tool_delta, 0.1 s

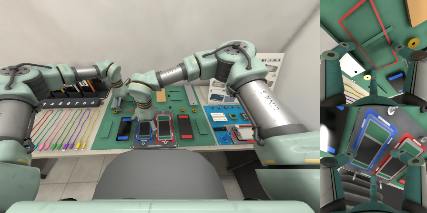R -59 462 292, 1 100 0, 100 -1 4, 88, tips 0 -52 146, 45 26 146, -45 26 147. L -216 500 469, 7 100 0, 100 -7 2, 94, tips 0 55 146, 48 -27 147, -47 -28 146. Base. Head 0 48. Camera 517, 0 75 67, 100 0 0

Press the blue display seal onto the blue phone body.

R509501515496500499501t500500500m499500500 L500500501500500500501t500500500i499499500m500500501 B500500500
